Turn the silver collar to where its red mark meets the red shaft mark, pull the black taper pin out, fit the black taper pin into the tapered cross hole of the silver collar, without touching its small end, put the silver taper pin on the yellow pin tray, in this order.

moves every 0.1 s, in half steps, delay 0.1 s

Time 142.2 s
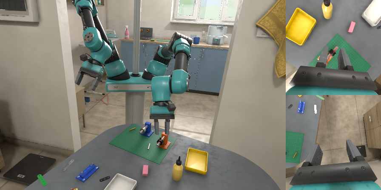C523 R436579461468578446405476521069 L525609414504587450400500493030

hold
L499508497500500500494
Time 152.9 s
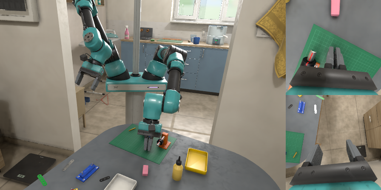C523 R436579461468578446405476521069 L511629415491591460402500521005

L501444498497498501500
L504436497496498500500
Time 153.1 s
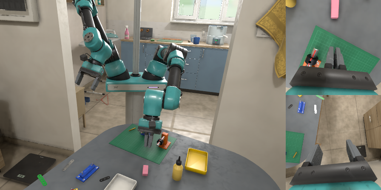C523 R436579461468578446405476521069 L512625415491591459402500521005

L513432495494496499500
L527446491493494501500
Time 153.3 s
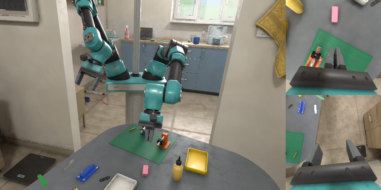C523 R436579461468578446405476521069 L512618414492590458402500520005

L552470480490492502500
L576490472487490500500
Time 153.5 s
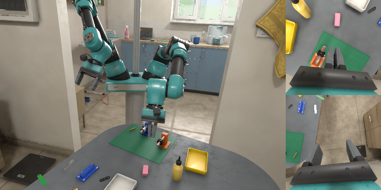C523 R436579461468578446405476521069 L516611413493589454402501517005

L591504468484488501500
L598508467481486502500
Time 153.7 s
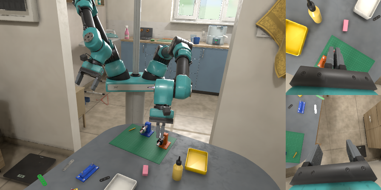C523 R436579461469578446405476521069 L525611409494586449401501513005

L602512467481486502500
L602514467482488500500
